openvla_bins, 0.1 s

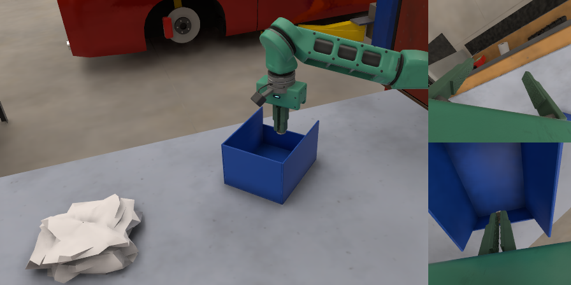R 169 -27 1084, 8 82 56, -84 -26 49, 6. L 374 232 580, 7 82 56, -89 -20 40, 104. Base. Camera 686, -7 -82 -56

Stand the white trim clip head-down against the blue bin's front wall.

128 129 129 128 128 128 0 128 128 128 128 128 128 255 128 128 128
